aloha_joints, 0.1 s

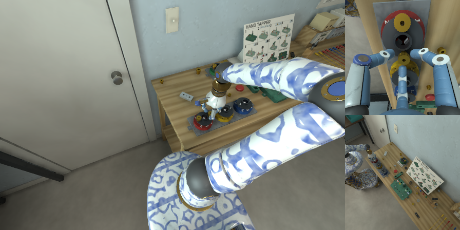R joints 105 36 82 127 -45 56 36, 331 -213 83, 0 -1 -100, 85 -52 1, 36, tips 0 -26 146, 22 13 146, -22 13 147. Torso joints 521. Base. Head -22 55. Camera 7 124 675, 53 -21 -82, -37 -93 0
[1.824, 0.620, 1.428, 2.215, -0.778, 0.978, 0.621, 0.25, 0.000, -0.026, 0.146, 0.022, 0.013, 0.146, -0.022, 0.013, 0.147, 0.521, 0.000, 0.000, 0.000, -0.382, 0.959]

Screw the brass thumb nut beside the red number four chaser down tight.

[1.848, 0.744, 1.506, 2.217, -0.888, 1.065, 0.218, 0.25, 0.000, -0.025, 0.147, 0.022, 0.013, 0.146, -0.022, 0.013, 0.147, 0.522, 0.000, 0.000, 0.000, -0.382, 0.959]
